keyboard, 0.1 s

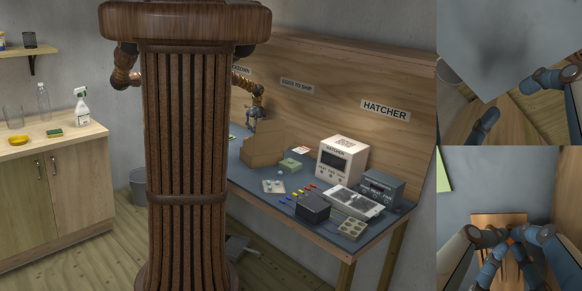R 279 958 2347, 0 100 0, 99 0 -12, 10, tips 0 -14 178, 16 0 178, 0 16 178, -14 0 178. L -256 839 2323, 1 100 0, 78 -1 -62, 46, tips 0 32 163, 144 0 159, 0 -33 163, -146 0 157. Base. Camera 1858, 1 42 91, 100 -3 0

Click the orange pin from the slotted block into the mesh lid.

R> r1 x10
